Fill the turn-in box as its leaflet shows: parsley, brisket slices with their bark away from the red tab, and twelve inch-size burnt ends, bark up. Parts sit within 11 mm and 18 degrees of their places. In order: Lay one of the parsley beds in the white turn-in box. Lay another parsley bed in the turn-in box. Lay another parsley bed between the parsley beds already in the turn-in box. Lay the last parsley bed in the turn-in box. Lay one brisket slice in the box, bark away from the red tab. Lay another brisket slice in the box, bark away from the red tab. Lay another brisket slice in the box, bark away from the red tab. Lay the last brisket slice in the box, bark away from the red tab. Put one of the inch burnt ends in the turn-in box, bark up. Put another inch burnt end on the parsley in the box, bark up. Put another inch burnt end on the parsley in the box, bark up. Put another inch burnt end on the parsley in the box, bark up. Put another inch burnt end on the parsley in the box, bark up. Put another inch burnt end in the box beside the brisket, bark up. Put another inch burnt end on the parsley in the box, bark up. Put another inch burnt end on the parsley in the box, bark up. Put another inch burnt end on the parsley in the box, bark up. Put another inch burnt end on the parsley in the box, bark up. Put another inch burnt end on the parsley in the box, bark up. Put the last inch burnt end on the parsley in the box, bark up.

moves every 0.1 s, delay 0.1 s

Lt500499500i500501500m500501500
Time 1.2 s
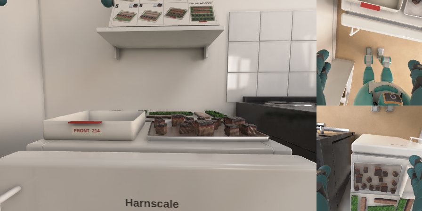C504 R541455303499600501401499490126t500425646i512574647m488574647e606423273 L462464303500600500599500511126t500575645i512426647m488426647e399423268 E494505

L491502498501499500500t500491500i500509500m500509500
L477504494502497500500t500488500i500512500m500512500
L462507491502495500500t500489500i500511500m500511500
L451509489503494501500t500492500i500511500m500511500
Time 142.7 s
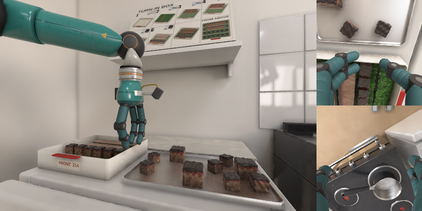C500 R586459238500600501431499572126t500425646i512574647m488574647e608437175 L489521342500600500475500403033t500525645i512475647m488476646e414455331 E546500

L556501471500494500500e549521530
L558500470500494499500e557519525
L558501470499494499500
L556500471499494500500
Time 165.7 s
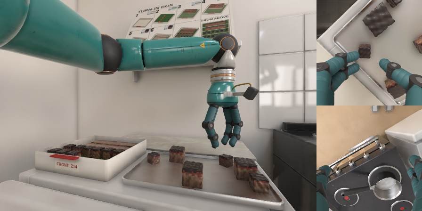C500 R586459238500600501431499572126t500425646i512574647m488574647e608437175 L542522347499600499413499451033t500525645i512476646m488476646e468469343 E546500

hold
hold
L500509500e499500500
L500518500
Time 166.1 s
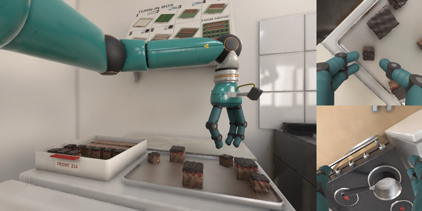C500 R586459238500600501431499572126t500425646i512574647m488574647e608437175 L542522347500600500413500452033t500525645i512476646m488476646e468469343 E546500

L500520499
L500519499
L500511500
hold
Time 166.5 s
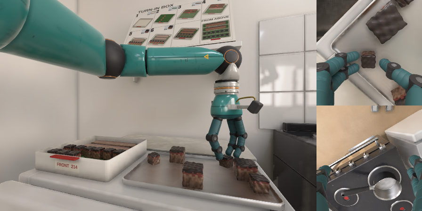C500 R586459238500600501431499572126t500425646i512574647m488574647e608437175 L542530347500600500413500451033t500525645i512476646m488476646e468473343 E546500

L500500500
Lt500497500i500503500m500504500
Lt500496500i500504500m500505500
Lt500496500i500504500
Lt500496500i500504500m500505500
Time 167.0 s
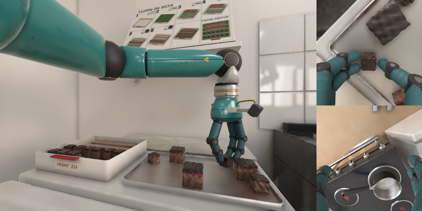C500 R586459238500600501431499572126t500425646i512574647m488574647e608437175 L542531347500600500413500451026t500522645i512479646m488480646e468473343 E546500

Lt500498500i500501500m500501500
Lt500497499i500502499m500502499
Lm500502499
Li500502500
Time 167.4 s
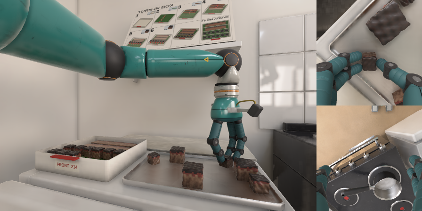C500 R586459238500600501431499572126t500425646i512574647m488574647e608437175 L542531347500600500413500451022t500520645i512481646m488482646e468473343 E546500

hold
hold
L500490500
L498480500
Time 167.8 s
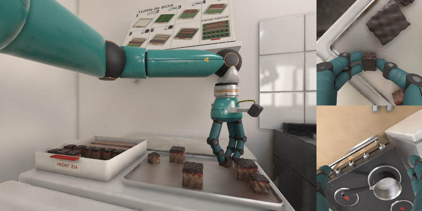C500 R586459238500600501431499572126t500425646i512574647m488574647e608437175 L542529347500600500413500451021t500519645i512481646m488482646e468472343 E546500

L492480500501498500500
L485487499500496500500
L474492498500494500500
L463495498500491500500
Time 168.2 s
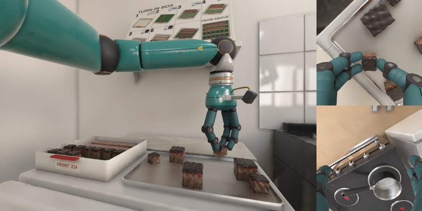C500 R586459238500600501431499572126t500425646i512574647m488574647e608437175 L535523347500600501415500447021t500519645i512481646m488482646e461468344 E546500

L450493498500488500500
L442490497499486500500
L438492496499485500500
L437496496499485500500
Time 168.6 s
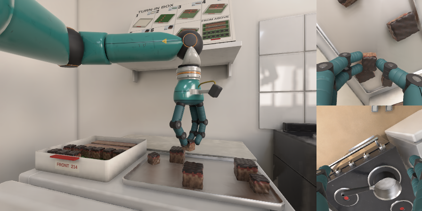C500 R586459238500600501431499572126t500425646i512574647m488574647e608437175 L511520345501600501428501431021t500519645i512481646m488482646e437463342 E546500

L437498497499485501500
L437497497499485501500
L437495497500485501500
L437495497500485500500e450474455
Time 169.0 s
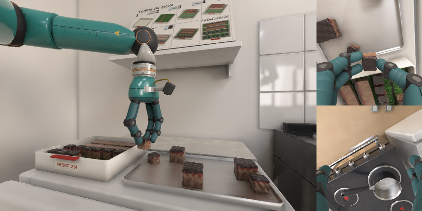C500 R586459238500600501431499572126t500425646i512574647m488574647e608437175 L483518344500600501446501416021t500519645i512481646m488482646e411452328 E546500

L438497497499485500500
L442498497499486500500
L453499497500489501500
L467500498500492501500
